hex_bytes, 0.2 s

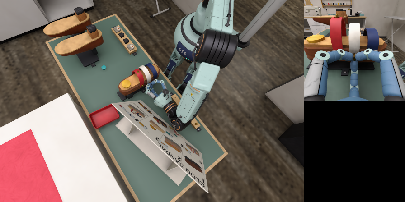R 39 663 343, -58 6 81, 72 50 48, 7, tips 0 -11 132, 10 6 132, -11 6 132. Base. Camera 746, 7 94 35, 100 -7 0

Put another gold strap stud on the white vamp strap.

7F680A827800800800FFF800800800800800800800800800800800800
